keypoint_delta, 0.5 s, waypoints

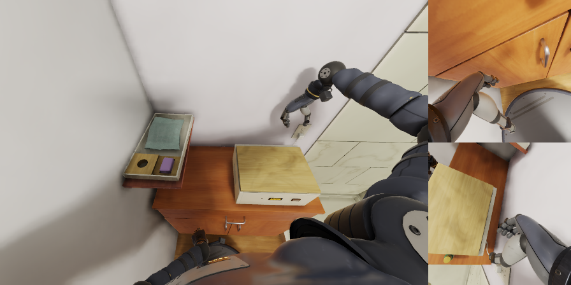R 368 428 485, 36 92 -15, -85 38 36, 51, tips 15 14 124, 21 79 125, 4 80 125, -13 80 121, -28 82 109. L -57 996 103, 8 97 -24, 31 -26 -91, 96, tips 15 12 123, 21 -106 124, 4 -106 125, -13 -107 122, -28 -104 102. Base. Head -19 49. Camera 1562, 0 75 66, 100 0 0

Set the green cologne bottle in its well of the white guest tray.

R598561472439512452488499504t500501500i500500500m500500500r500499500l500500500 L500500500i500500500m500500500r500500500 B500500500
